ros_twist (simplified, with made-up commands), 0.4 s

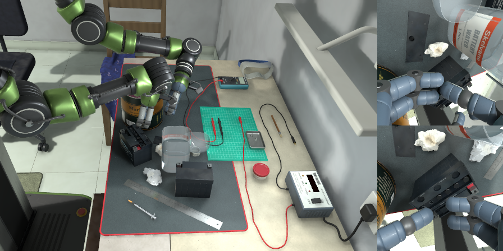R 453 89 137, -22 -10 -97, 4 -99 10, 14, tips 0 -16 130, 12 15 131, -12 15 130. L 537 145 128, -27 -46 -84, 1 -88 48, 0, tips 0 8 130, 12 -5 130, -12 -8 131. Base. Camera 555 -709 862, 5 74 -67, 100 0 7

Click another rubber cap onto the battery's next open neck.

right_twist: {linear: {x: 0.038, y: 0.030, z: 0.055}, angular: {x: 0.61, y: 0.30, z: -0.14}}
right_gripper: {position: 0.014}
right_thumb: {thumb_x: 0.000, thumb_y: 0.000, thumb_z: 0.000}
right_index: {index_x: 0.000, index_y: 0.000, index_z: 0.000}
right_middle: {middle_x: 0.000, middle_y: 0.000, middle_z: 0.000}
left_twist: {linear: {x: -0.006, y: 0.002, z: 0.048}, angular: {x: -0.36, y: 0.39, z: 0.43}}
left_gripper: {position: 0.000}
left_thumb: {thumb_x: 0.000, thumb_y: 0.000, thumb_z: 0.000}
left_index: {index_x: 0.000, index_y: 0.000, index_z: 0.000}
left_middle: {middle_x: 0.000, middle_y: 0.000, middle_z: 0.000}
cmd_vel: {linear: {x: 0.000, y: 0.000}, angular: {z: 0.000}}
